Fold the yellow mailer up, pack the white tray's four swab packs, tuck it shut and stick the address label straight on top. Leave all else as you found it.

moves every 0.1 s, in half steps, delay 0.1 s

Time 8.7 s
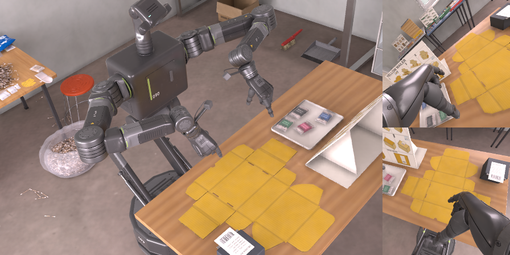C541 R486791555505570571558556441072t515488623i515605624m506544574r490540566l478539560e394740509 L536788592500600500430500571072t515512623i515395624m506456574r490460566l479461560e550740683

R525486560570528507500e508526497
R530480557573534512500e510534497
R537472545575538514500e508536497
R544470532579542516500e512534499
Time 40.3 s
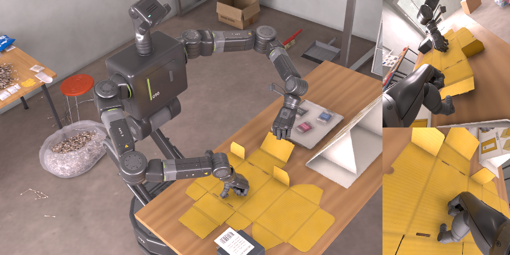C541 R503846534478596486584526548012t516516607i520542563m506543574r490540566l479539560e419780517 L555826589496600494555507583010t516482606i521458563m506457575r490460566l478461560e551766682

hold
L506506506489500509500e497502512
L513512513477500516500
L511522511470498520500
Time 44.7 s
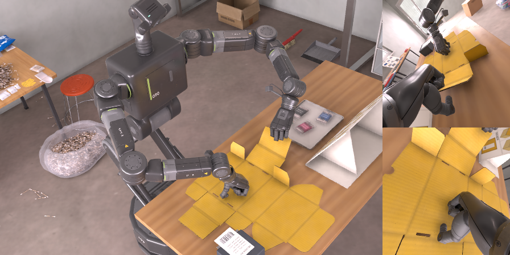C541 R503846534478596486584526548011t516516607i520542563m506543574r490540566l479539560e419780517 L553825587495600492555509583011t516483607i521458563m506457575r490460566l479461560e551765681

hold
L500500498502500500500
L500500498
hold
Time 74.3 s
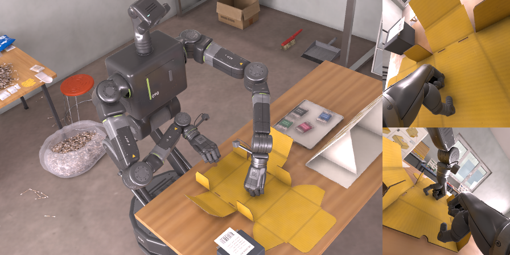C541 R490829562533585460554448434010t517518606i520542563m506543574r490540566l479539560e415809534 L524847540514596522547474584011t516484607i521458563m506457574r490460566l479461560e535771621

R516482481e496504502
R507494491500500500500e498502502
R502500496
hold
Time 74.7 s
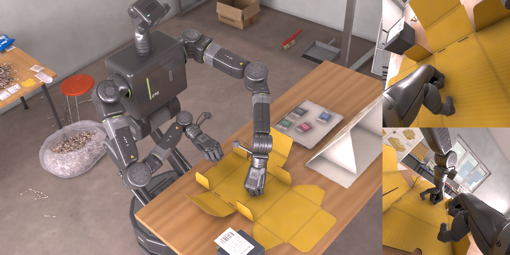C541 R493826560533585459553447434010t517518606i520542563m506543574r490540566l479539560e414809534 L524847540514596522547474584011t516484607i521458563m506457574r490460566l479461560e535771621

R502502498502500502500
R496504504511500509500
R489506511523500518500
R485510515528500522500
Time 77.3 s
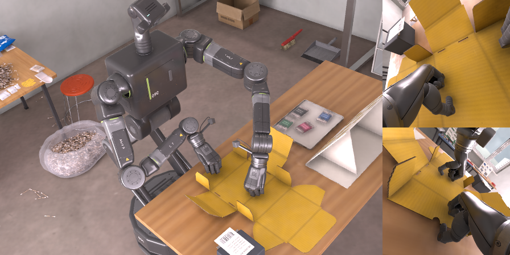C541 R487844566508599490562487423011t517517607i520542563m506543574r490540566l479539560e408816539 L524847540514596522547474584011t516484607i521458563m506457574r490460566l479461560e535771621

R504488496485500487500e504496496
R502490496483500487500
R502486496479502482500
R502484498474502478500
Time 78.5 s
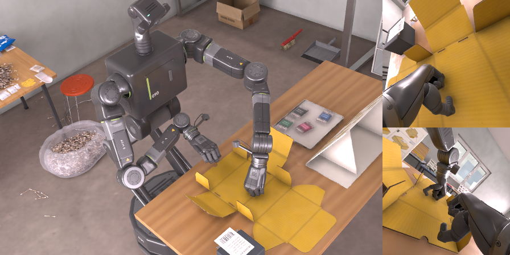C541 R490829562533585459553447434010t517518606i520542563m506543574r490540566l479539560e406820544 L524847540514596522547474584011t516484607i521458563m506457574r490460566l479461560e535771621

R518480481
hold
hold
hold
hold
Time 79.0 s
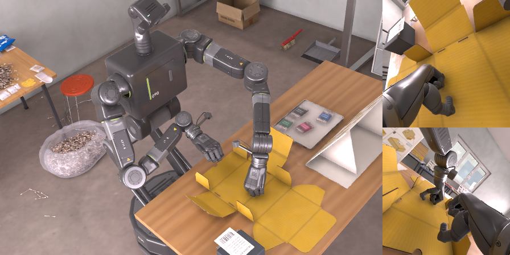C541 R493826560533585459553447434010t517518606i520542563m506543574r490540566l479539560e408819543 L524847540514596522547474584011t516484607i521458563m506457574r490460566l479461560e535771621

R494498494494488506500t501506500i502500514
R489496491485476513500t499500500i499520539
R487496487481472515500t499498500i497532540
R487496487483472515500i495532525
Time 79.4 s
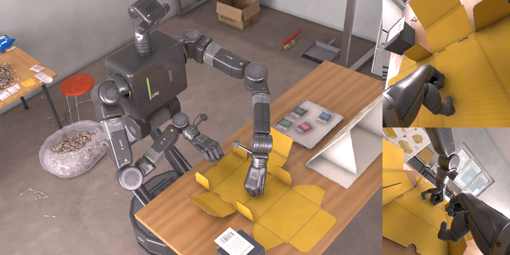C541 R491825559533584456563446445011t516520606i522549592m506543574r490540566l479539560e405817540 L524847540514596522547474584011t516484607i521458563m506457574r490460566l479461560e535771621

R485496489483470515500i496519508
R487494489483470513500e469462457
R487496489481472515500e471458458
R487494489481472515500e471458462
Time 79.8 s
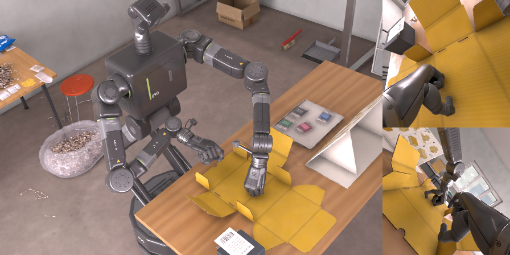C541 R488823557535581452578447467027t516518606i517576608m506543574r490540566l479539560e399810531 L524847540514596522547474584011t516484607i521458563m506457574r490460566l479461560e535771621

R487496489483470515500e467460465
R487496489483470515500e465458465
R487494489483472513500e466456467
R487494489483472513500
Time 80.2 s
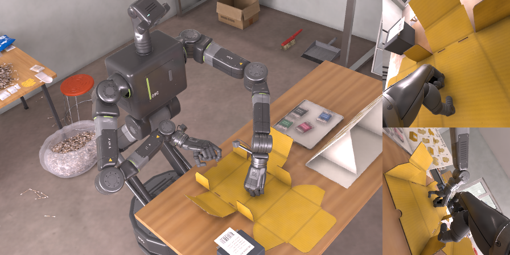C541 R484822555537577449588453492027t516518606i516576608m506543574r490540566l479539560e392801523 L524847540514596522547474584011t516484607i521458563m506457574r490460566l479461560e535771621

R487496489483472515500
R487496489483472515500
R487494489483470515500
R485496489483470515500
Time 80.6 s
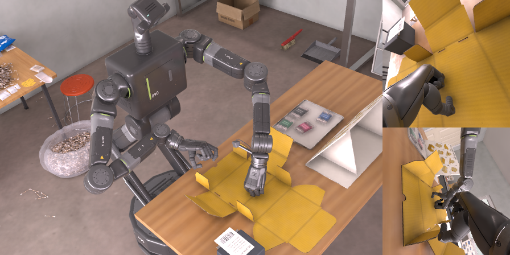C541 R481821553541574447591463517027t516518606i516576608m506543574r490540566l479539560e385792518 L524847540514596522547474584011t516484607i521458563m506457574r490460566l479461560e535771621

R487496487483472515500
R487494489481472513500
R487494489481470513500
R487496489483470515500
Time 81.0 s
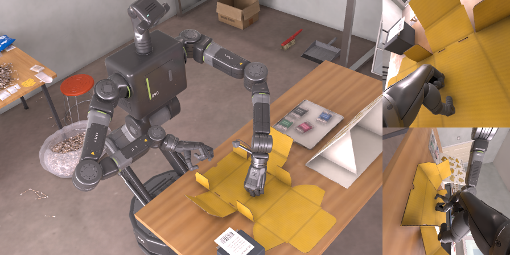C541 R477819551545570445588476541027t516518606i516576608m506543574r490540566l479539560e378782514 L524847540514596522547474584011t516484607i521458563m506457574r490460566l479461560e535771621

R487496487483472515500
R487498489483472515500
R487508489483472515500e483456493
R489522489485474513500e486466495
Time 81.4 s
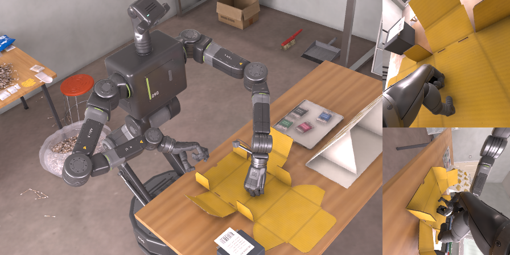C541 R474819549550568446578492561027t516518606i516576608m506543574r490540566l479539560e372772512 L524847540514596522547474584011t516484607i521458563m506457574r490460566l479461560e535771621

R495538490491484509500
R498552494496494506500
R500558498
R500554498
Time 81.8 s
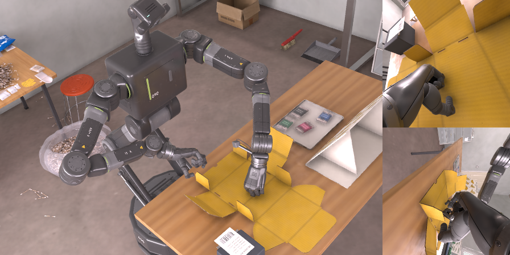C541 R472827548551567446572500569027t516518606i516576608m506543574r490540566l479539560e371770512 L524847540514596522547474584011t516484607i521458563m506457574r490460566l479461560e536771621

R502534496
hold
hold
Rt501502500i500497500
Rt501505500i500495500
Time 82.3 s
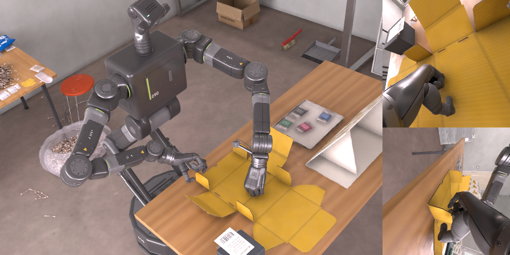C541 R472832548552567446572500569027t516518606i516576608m506543573r490540566l479539560e371774513 L524847540514596522547474584011t516484607i521458563m506457574r490460566l479461560e535771621

Ri501495500
Ri500495500
Rt500502500i500495500
Ri500495500
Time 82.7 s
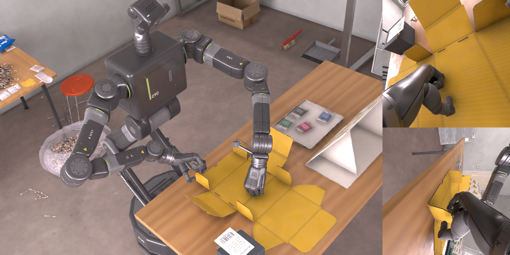C541 R472832548551567447572500569020t517522606i517570608m506543573r490540566l479539560e371774513 L524847540514596522547474584011t516484607i521458563m506457574r490460566l479461560e535771621

Rt501503500i501495500
Rt501503500i501495500
Rt501504500i501495500
R502506498500500500500t500504500i500495500
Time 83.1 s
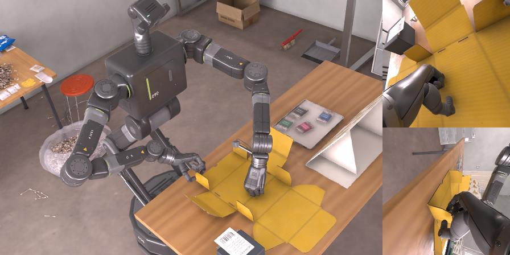C541 R472832548551567447572500569014t517525606i518564608m506543573r490540566l479539560e371774513 L524847540514596522547474584011t516484607i521458563m506457574r490460566l479461560e535771621

Rt500504500i500495500
Rt500504500i501495500
Rt500504500i501495500
Rt500504500i501495500
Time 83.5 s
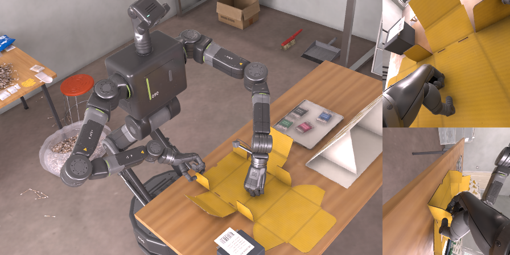C541 R472832548552567447572500570006t518530607i518558608m506543573r490540566l479539560e371774513 L524847540514596522547474584011t516484607i521458563m506457574r490460566l479461560e535771621

Rt500504500i500500499
Rt500504500
Rt500504500
Rt500503500
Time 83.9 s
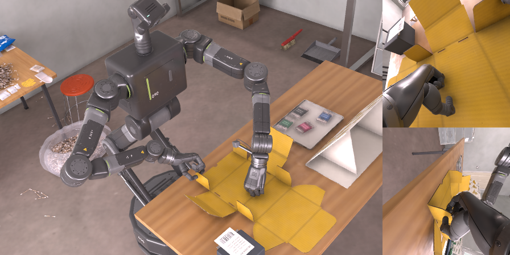C541 R472832548552567447572500570000t518535607i519557608m506543573r490540566l479539560e371774513 L524847540514596522547474584011t516484607i521458563m506457574r490460566l479461560e535771621

Rt500503500
Rt500504499
hold
Rt500504500
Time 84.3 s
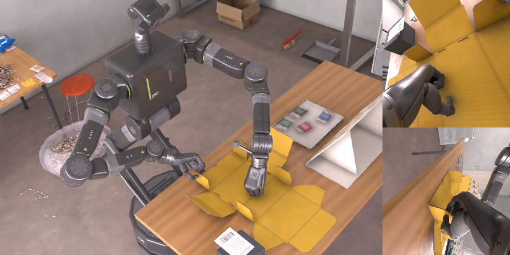C541 R472832548552567447572500570000t518539607i519557608m506543573r490540566l479539560e371774513 L524847540514596522547474584011t516484607i521458563m506457574r490460566l479461560e535771621

Rt500502498i500496498l500500499
Rt502510493i502488493m500500499r500500498l500500498
Rt503517487i504482488m500500497r500500497l501500497
Rt503519486i504481487m500500497r500500497
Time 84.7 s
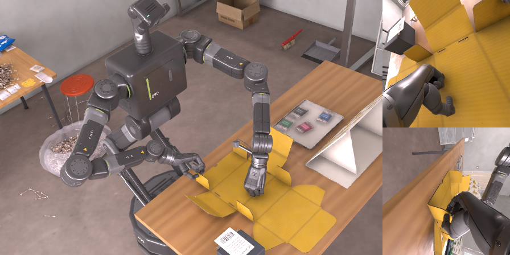C541 R472832548552567447572500570000t518542605i519556607m506543572r490540565l479539559e371774513 L524847540514596522547474584011t516484607i521458563m506457574r490460566l479461560e535771621

R500506498t503520486i504480487m500500497r500500497l501500497
Rm500500497r500500497
Ri504480486m500500497r500500497l500500498
Rt503520485m500500497r500500497l500500498
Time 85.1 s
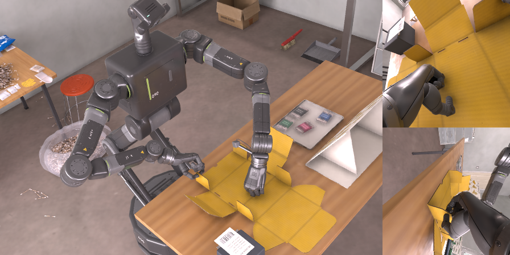C541 R472832548552567447572500570000t518542606i519556608m506543567r490540561l479539555e371774513 L524847540514596522547474584011t516484607i521458563m506457574r490460566l479461560e535771621

hold
Rm500500497r500501497l500501498
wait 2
Rm500501499r499501499l500501499
hold
R502506496504500504500
R509500493513500513500m500501500r500502499l500501499
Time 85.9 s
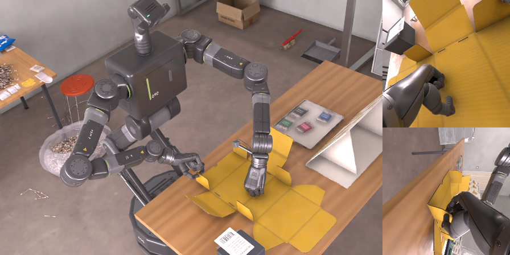C541 R472832548552566447572500570000t518542606i519556608m506544563r490541557l478541552e371774513 L524847540514596522547474584011t516484607i521458563m506457574r490460566l479461560e535771621

R515494487522500524500
R520490481528502528500
R522488478530502530500
R522490478530502530500e553410484
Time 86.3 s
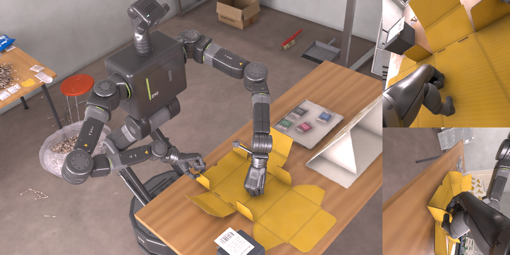C541 R473831548543579457571500570000t518542606i519556608m506545563r490543556l478542551e376766510 L524847540514596522547474584011t516484607i521458563m507457574r490460566l479461560e535771621

R522492478528500528500e559406491
R520494477526500526500e560414499
R520496477522502524500
R520498475518502522500e544450503
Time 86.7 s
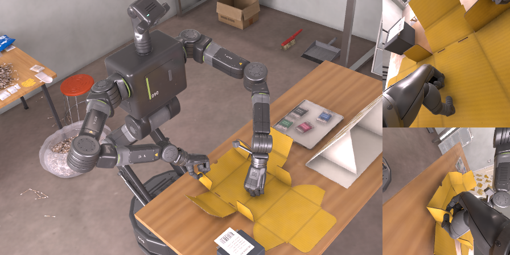C541 R476829546526593475571499570000t518542606i519556608m506545563r490543556l478542551e387748508 L524847540514596522547474584011t516484607i521458563m507457574r490460566l479461560e535771621

R520500475520502522500e530492502
R520502477524502524500e518522497
R520504477526500526500
R520506477528500528500
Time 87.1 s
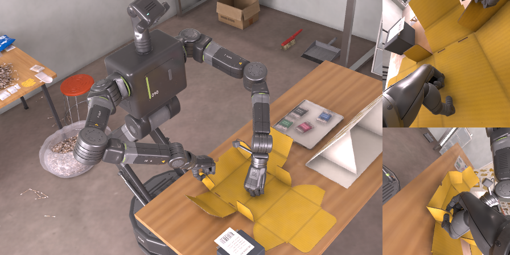C541 R479828543511599489572500569000t518542605i519556607m506545563r490543556l478542551e393743509 L524847540514596522547474584011t516484607i521458563m507457574r490460566l479461560e535770621

R524508476530500530500
R522510478530500530500
R520512479530500530500
R520516479530500530500
